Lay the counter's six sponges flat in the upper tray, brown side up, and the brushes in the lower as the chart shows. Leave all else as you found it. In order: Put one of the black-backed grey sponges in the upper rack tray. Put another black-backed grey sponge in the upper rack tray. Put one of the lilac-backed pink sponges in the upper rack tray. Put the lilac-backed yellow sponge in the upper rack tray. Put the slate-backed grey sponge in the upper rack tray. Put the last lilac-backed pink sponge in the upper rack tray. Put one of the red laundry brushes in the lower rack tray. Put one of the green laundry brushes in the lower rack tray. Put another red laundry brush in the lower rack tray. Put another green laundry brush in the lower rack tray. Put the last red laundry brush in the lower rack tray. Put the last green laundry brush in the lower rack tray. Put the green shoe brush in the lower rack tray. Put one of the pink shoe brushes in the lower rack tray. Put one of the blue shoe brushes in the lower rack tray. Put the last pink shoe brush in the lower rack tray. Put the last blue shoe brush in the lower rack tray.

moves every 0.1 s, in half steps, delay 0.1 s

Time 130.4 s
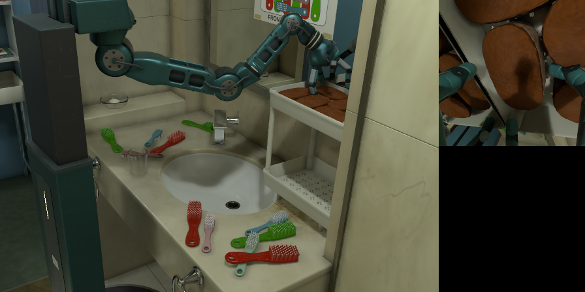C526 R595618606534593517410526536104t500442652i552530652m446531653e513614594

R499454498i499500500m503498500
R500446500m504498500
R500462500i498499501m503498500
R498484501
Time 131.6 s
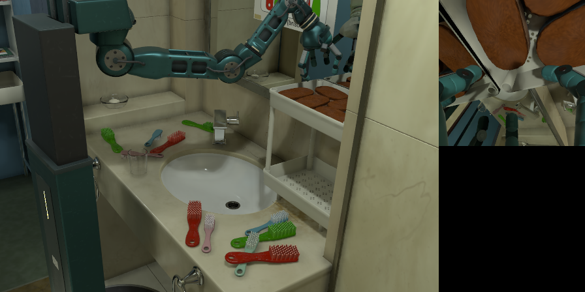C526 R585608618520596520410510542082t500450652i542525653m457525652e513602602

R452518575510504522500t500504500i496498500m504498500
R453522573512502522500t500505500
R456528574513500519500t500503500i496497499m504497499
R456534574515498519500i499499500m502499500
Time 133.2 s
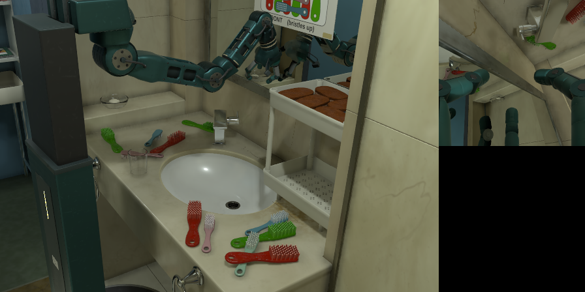C526 R544633682482581556419456538066t500459652i535520652m465520653e497620626

R445534565503510512500
R443540567503514512500
R438546569503520512500
R434548570501524512500
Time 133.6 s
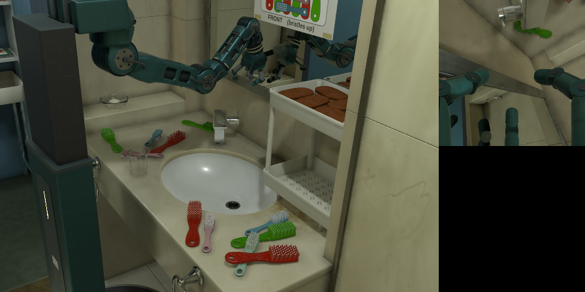C526 R532640697480578560426448543066t500459652i535520652m465520653e490624633

R433548568501528512500
R436548563502532514500
R439550558502536516500
R440550553504538515500
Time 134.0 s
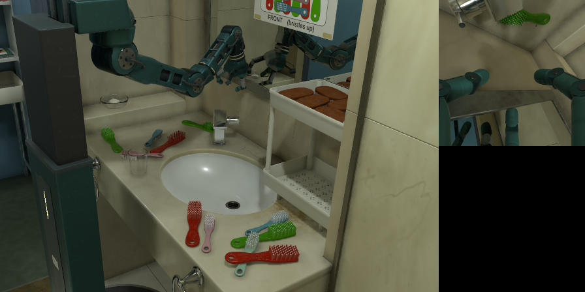C526 R517651711486575564442441556066t500459652i535520652m465520653e479630639

R441552549505542517500
R441552543505544517500
R446548531503542518500
R454548521503540520500
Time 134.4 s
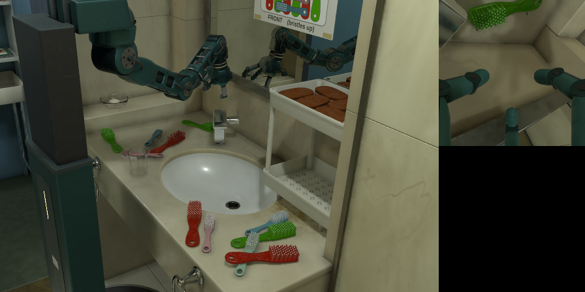C526 R505662722498572569469434568066t500459652i535520652m465520653e469635643

R454550512506544523500
R448556506507552527500
R441558495506560529500
R436558486505564534500
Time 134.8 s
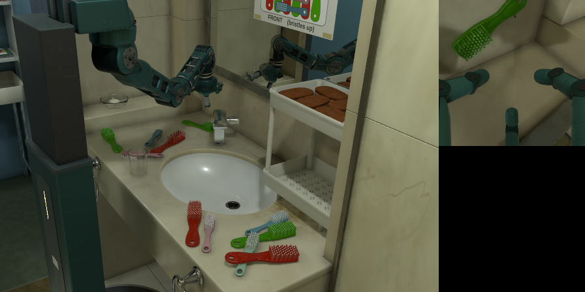C526 R494673726510570571505429570066t500459652i535520652m465520653e462642642

R431550473507564535500
R428538463508564537500
R422526450508564537500
R420518441508562537500
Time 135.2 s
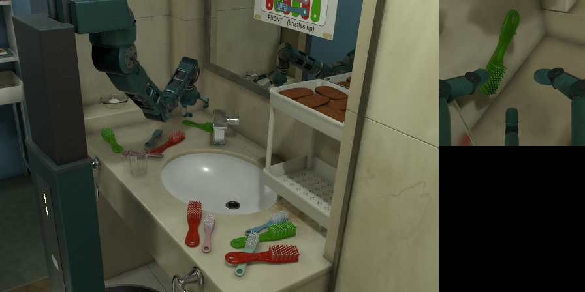C526 R480684721525571566553434552066t500459652i535520652m465520653e452654634

R415510432508562537500
R414502428508560537500
R423498430507552535500
R433498437507542533500
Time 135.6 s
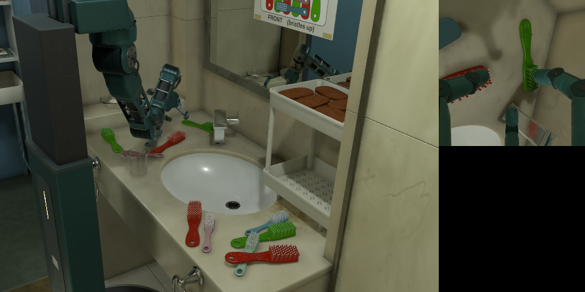C526 R461686706533576556586451515066t500459652i535520652m465520653e442666620

R452498451507532525500
R466498468505522517500
R483498484501512510500
hold
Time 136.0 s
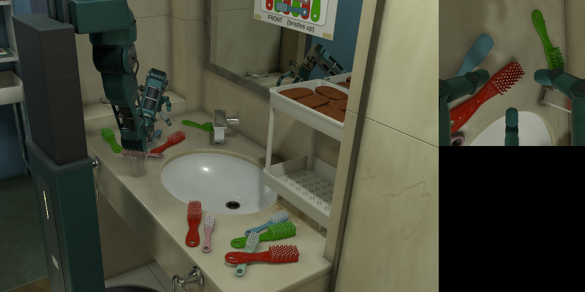C526 R450686695532579552594468490066t500459652i535520652m465520653e437671610

hold
hold
hold
hold
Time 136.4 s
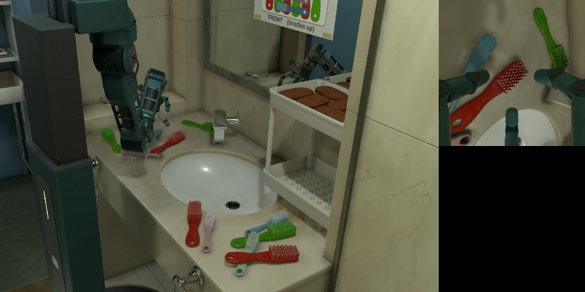C526 R449686695531580551595470489066t500459652i535520652m465520653e437671609

R516520491
R531540485
R539556490
R537558500502502499500
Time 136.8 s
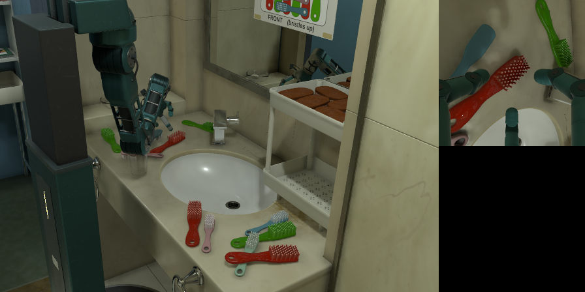C526 R453691693531580551595470489066t500459652i535520652m465520653e438672606

R530556513
R521548523
R515538525
R512530520
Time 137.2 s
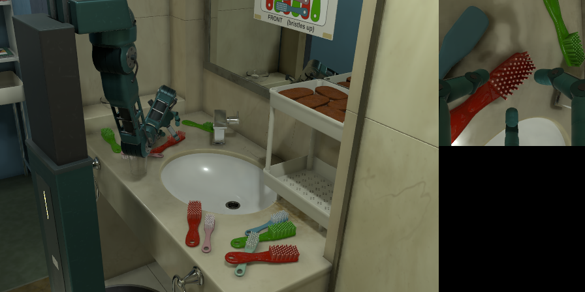C526 R459703696532580551595470488066t500459652i535520652m465520653e439673604

R507516511
hold
hold
hold
Rt500502500i498499500m503498499
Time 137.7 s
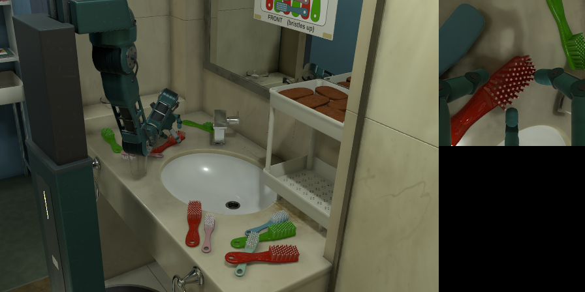C526 R461706698532580551595470488066t500459652i535520652m465520653e440672606

Rt500508500i493496500m508495499
Rt500512500i490494500m511494499
Rt500512500i490494500m510494500
Rt500502500i497498500m503498500
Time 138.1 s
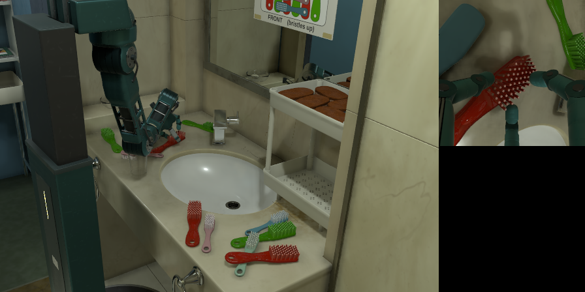C526 R461706698532580551595470488048t500468652i528516652m473516652e440672606

Rt500505498i493496497m508496497
Rt500510496i488493495m514492494
Rt500513495i486492494m516491493
R500498500t500514496i489494496m516491494
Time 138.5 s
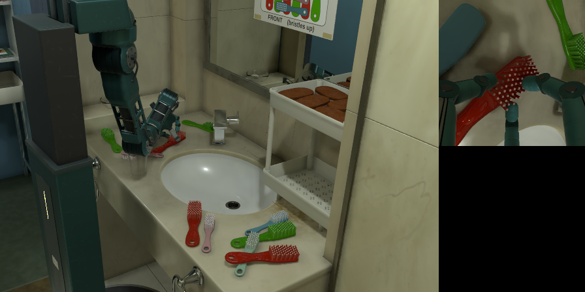C526 R461706698532580551595470488036t500470652i518510649m476514652e440672606

R500484500
R502468499i498499500
R507454494501500502500t500513495
R515450488502502506500
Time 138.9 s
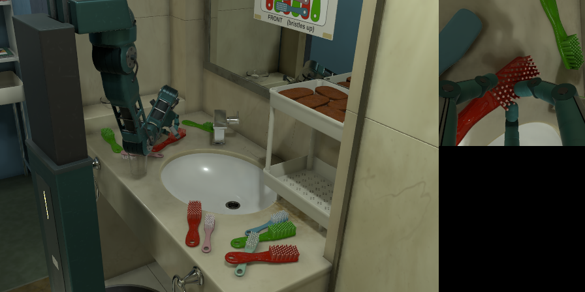C526 R461702698532580551595470488030t500471652i511506646m476514652e440672606

R537462469506506513500
R558478453509510518500
R559492451509512518500
R545498461508510514500
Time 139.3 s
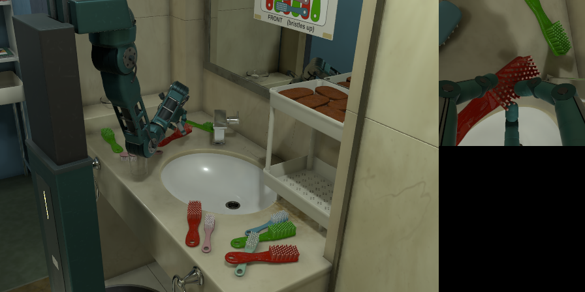C526 R470694690526580554596481482030t500471652i511506647m475514652e443672604

R523500479
R507500494501502502500
hold
hold
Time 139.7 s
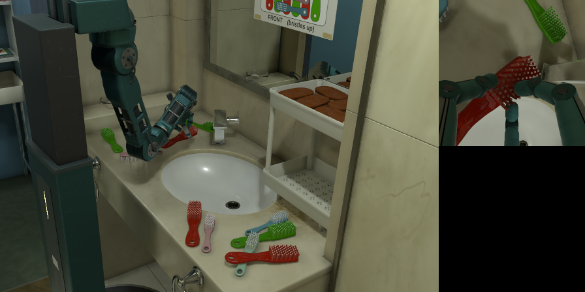C526 R474694686524580555597486478030t500471652i511506647m475514652e445673600

B501500500
B510500500
B524500500
B535500500
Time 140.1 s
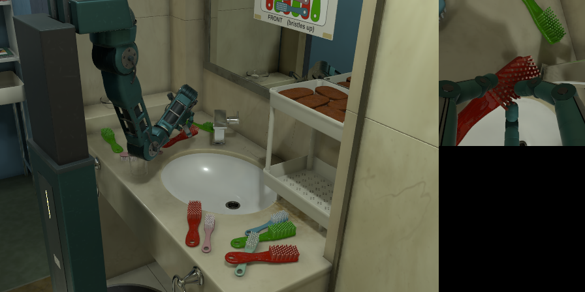C526 R476694688525580555596486478030t500471652i511506647m475514652e446673601

B536500500
B526500500
Rm517490493
hold
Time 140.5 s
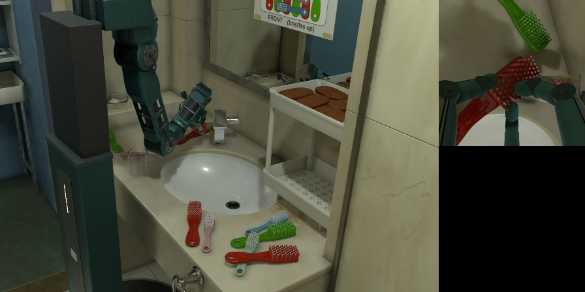C526 R488695698524580554597487478030t500471652i511506647m475514652e456673610

hold
hold
hold
hold
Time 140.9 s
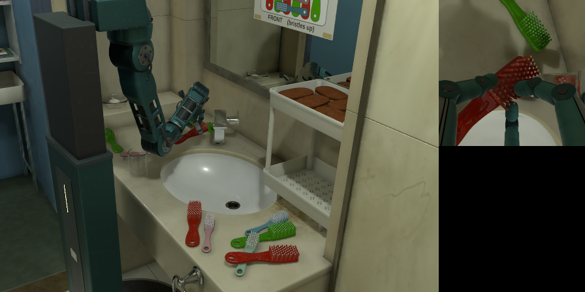C526 R486694696524580555596486478030t500471652i511506647m476514652e456673610

hold
hold
hold
hold
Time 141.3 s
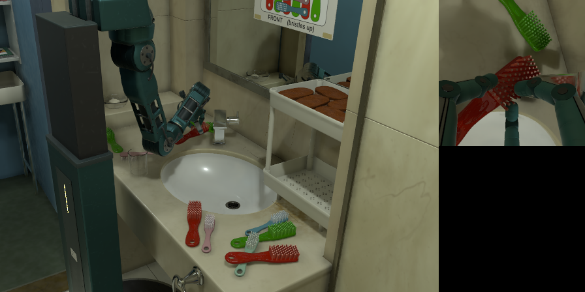C526 R486694696524580555596486478030t500471652i511506647m476514652e457673610

R507480486504502507500
R510456466510506514500
R513436447515510517500
R514426438518510520500
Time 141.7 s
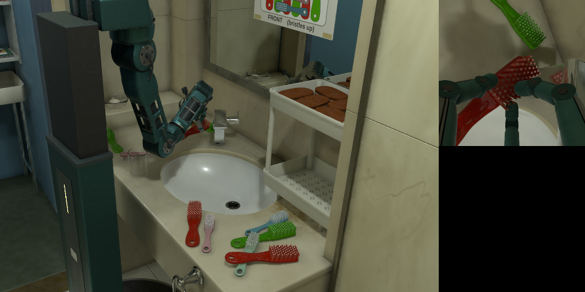C526 R487688691521579558596494474030t500471652i511506647m476514652e457673608

R516424436517508518500
R515430440516508514500
R515436442517510510500
R518444443515510508500
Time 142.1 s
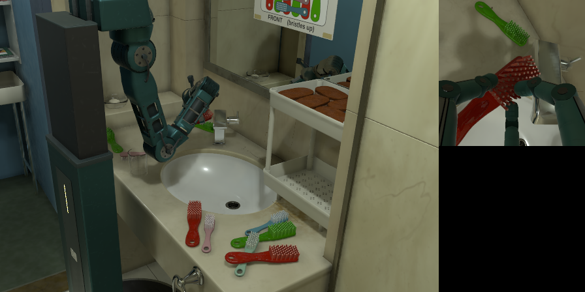C526 R490672678516572567594509468030t500471652i511506647m476514652e458674603

R526456441512512507500
R534468441508516506500
R540480440505520505500
R545492438503524503500
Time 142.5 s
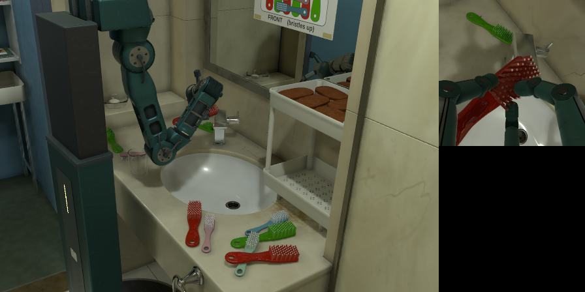C526 R496663665519567571590517460030t500471652i511506647m476514652e460675598

R545504438502526506500
R545512436502526508500
R547522429502526508500
R550530422502530508500
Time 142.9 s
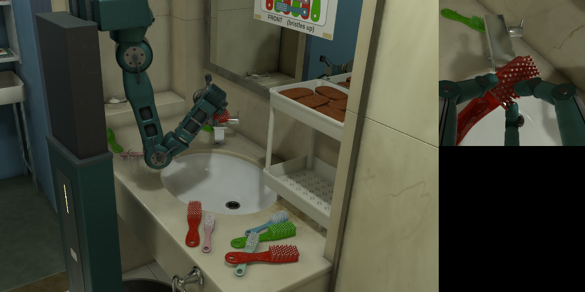C526 R506664651529567568580522444030t500471652i511506647m476514652e458675593

R551536412502534508500
R550538402504536507500
R547538396504538507500
R542534395503540505500
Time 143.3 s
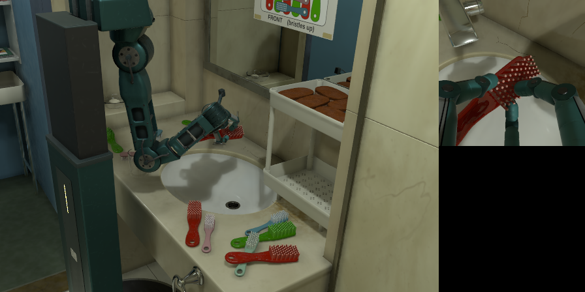C526 R517672631541567562562529427030t500471652i511506647m476514652e452676589

R537528393503540505500
R532524390503540505500
R526518396502538506500
R520512404502534506500
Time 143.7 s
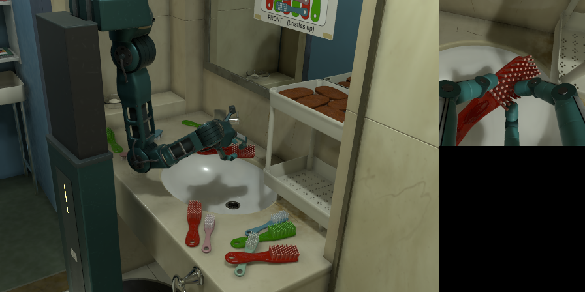C526 R525678607555567550538534414030t500471652i511506647m476514652e448677587

R520504414500530506500
R523498425500524506500
R540492440501514502500
R556488454
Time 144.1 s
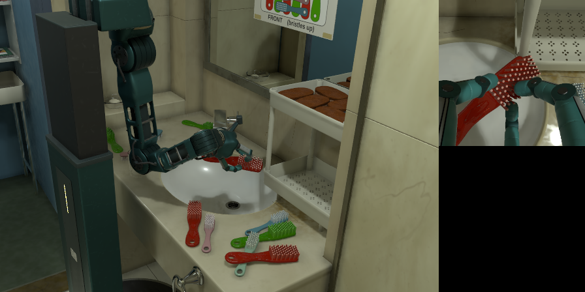C526 R530678589561569540519536409030t500471652i511506647m476514652e450676584

R570488467499496498500
R575492478501490498500
R573496487504488499500
R568500492502490501500
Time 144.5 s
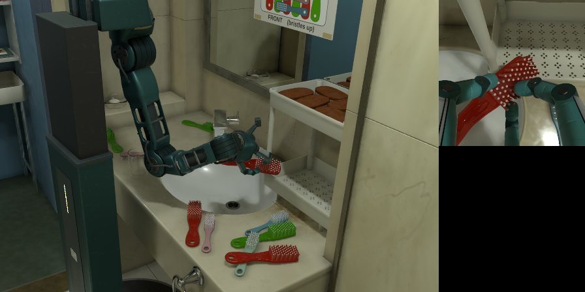C526 R545676583560567544524537410030t500471652i511506647m476514652e463673576

R565504497502490501500
R560506500504492501500m516489492
R548508502504494501500
R535506501502496501500
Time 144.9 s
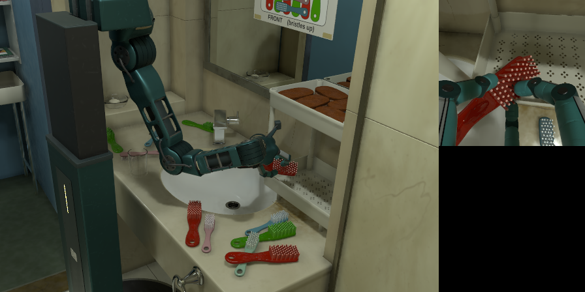C526 R559677582555567550529540413030t500471652i511506647m476514652e477667570

R518502499
R506500500
hold
hold
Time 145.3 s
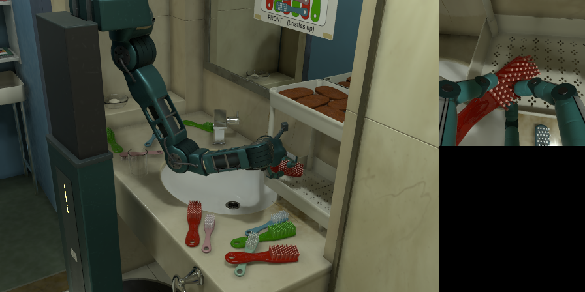C526 R563678582554567551530541414030t500471652i511506647m476514652e481665568

R523502500495496497500
R550504501492492494500m516489493
R567502503490490492500m516489493
R574500505487490491500m516489493
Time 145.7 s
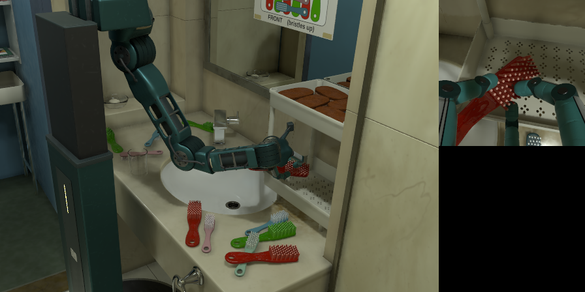C526 R569679582554567551535537414030t500471652i511506647m476514652e485662567

R573498511487492489500m516489493
R569496519489492489500m516489493
R561494527494492485500m516489493
R549494536497490482500m516489493
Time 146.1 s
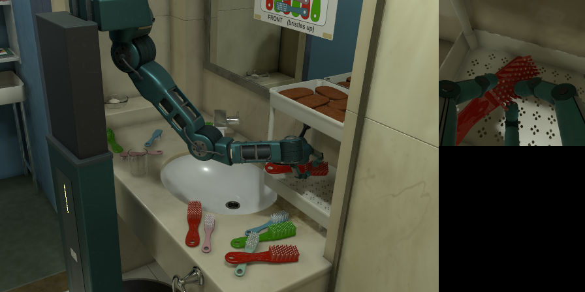C526 R585678585556566549544526414030t500471652i511506647m476514652e498653566

R531500539499486480500m516489493
R516504535498482476500m516489493
R501512533496478476500m516489493
R490518532494474479500m516489492
